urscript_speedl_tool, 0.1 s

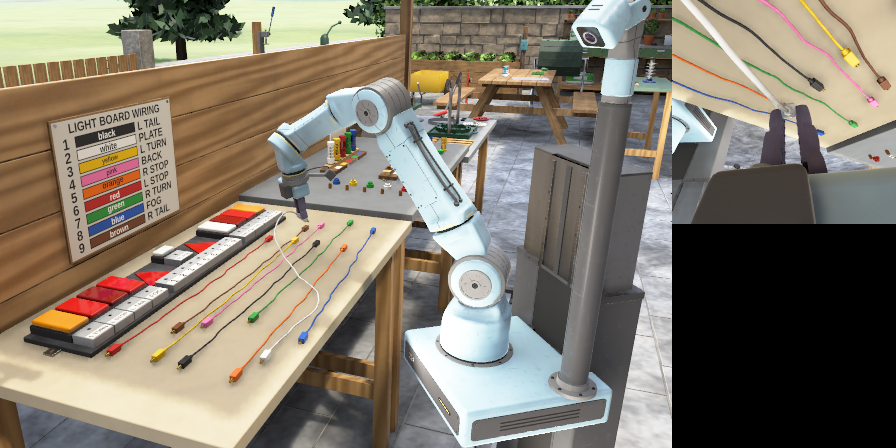R -87 498 1486, 17 98 10, -49 0 87, 12. Base. Camera 1460, 0 33 94, 100 0 0

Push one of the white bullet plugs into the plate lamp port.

speedl(in_tool([0.250, 0.047, -0.058, 0.05, 0.65, 0.73]), a=5)
rq_move(255)
set_base([0.000, 0.000, 0.00])
